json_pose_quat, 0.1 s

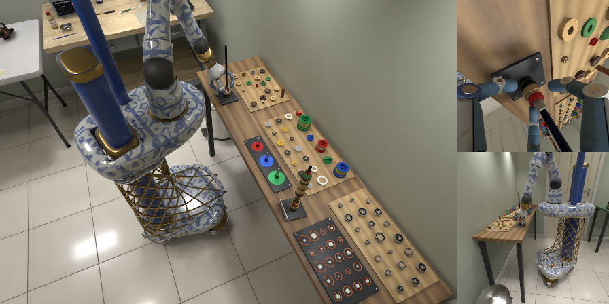R 408 66 826, 22 -46 -86, 38 -78 51, 49, tips 0 -35 137, 30 17 136, -23 15 133. Base. Camera -251 -774 1760, 37 46 -81, 77 -63 -1
{"arm": {"position": [0.408, 0.066, 0.826], "rotation": [0.256, 0.940, 0.216, 0.057], "gripper": 0.049, "thumb": [0.000, -0.035, 0.137], "index": [0.030, 0.017, 0.136], "middle": [-0.023, 0.015, 0.133]}, "base": [0.000, 0.000, 0.000]}

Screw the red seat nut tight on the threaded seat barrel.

{"arm": {"position": [0.407, 0.063, 0.827], "rotation": [0.253, 0.940, 0.221, 0.058], "gripper": 0.050, "thumb": [0.000, -0.035, 0.136], "index": [0.030, 0.018, 0.136], "middle": [-0.024, 0.018, 0.135]}}
